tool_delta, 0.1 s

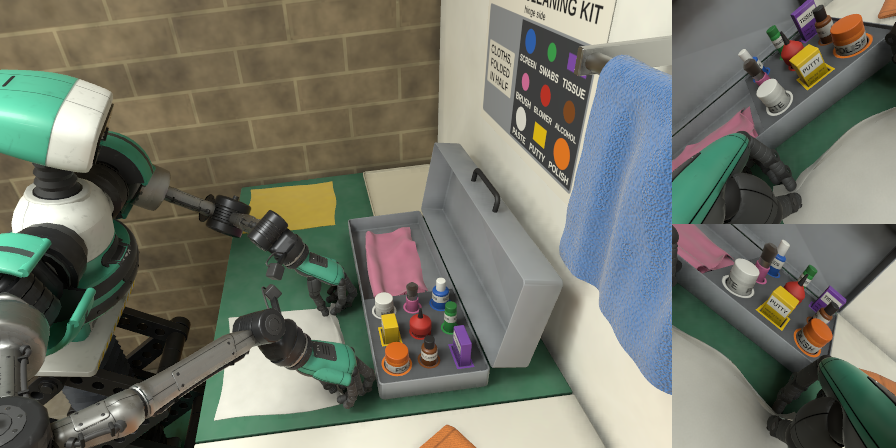R -64 692 533, -1 100 4, 99 1 14, 17, tips 19 39 125, 21 56 123, 3 86 125, -12 49 115, -27 57 110. L -80 692 732, -2 100 -5, -100 -2 -3, 10, tips 19 -38 125, 22 -54 123, 4 -73 124, -11 -45 115, -24 -48 104. Base. Camera 707, -5 55 84, 100 10 0

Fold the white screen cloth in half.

R500498505502500500485t500499500i499490497m500496500r501497499l502496498 L500501505499500500490t500500500i499509496m500500500r500500500l500499500 B500500500
